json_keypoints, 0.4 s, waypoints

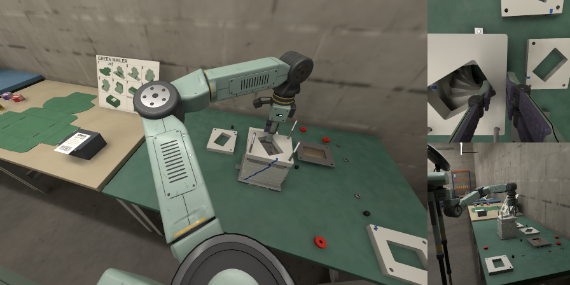R 711 -60 171, 0 0 -100, 100 0 0, 20. Base. Camera 234 23 571, 67 20 -71, 28 -96 0
{"arm": {"points": [710.9, -60.4, 290.6, 690.9, -59.9, 170.6, 730.8, -59.8, 170.5]}, "base": [0.0, 0.0, 0.000]}

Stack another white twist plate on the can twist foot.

{"arm": {"points": [711.4, -60.0, 273.2, 700.8, -59.7, 153.2, 720.8, -59.7, 153.1]}, "base": [0.1, -0.1, 0.000]}
